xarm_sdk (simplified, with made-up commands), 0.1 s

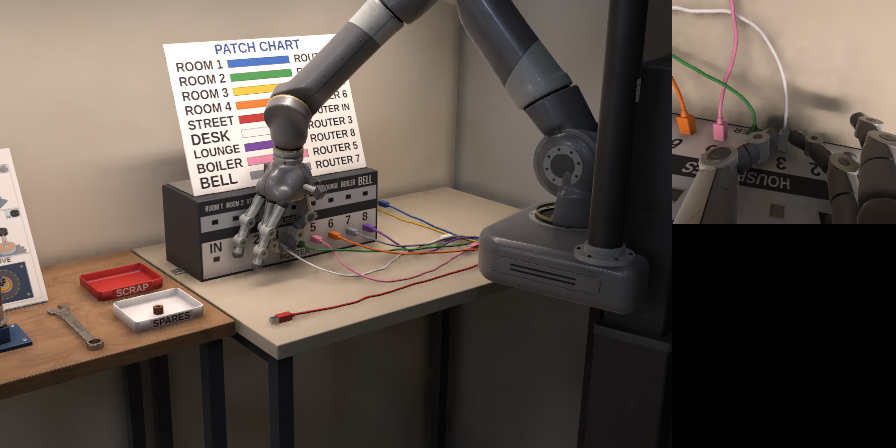R 601 149 58, 12 -5 -99, 13 99 -4, 11, tips 0 -19 176, 30 95 177, 0 16 178, -30 95 176. Base. Camera -509 1372 604, 60 -75 -29, -78 -62 0
arm.set_servo_cartesian([600.7, 149.0, 58.2, -178.0, 7.2, 173.0])
arm.set_gripper_position(64)
arm.move_thumb(0.0, -18.6, 175.6)
arm.move_index(30.3, 95.1, 176.5)
arm.move_middle(0.0, 16.1, 178.1)
arm.move_ring(-30.3, 94.7, 175.8)
base.move(0.0, 0.0, 0.0)

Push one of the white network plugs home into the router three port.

arm.set_servo_cartesian([597.3, 150.4, 56.1, -178.7, 9.2, 171.9])
arm.set_gripper_position(81)
arm.move_thumb(0.0, -21.0, 175.4)
arm.move_index(30.3, 95.7, 176.1)
arm.move_middle(0.0, 16.7, 177.7)
arm.move_ring(-30.3, 95.2, 175.7)
base.move(-0.1, 0.0, 0.0)
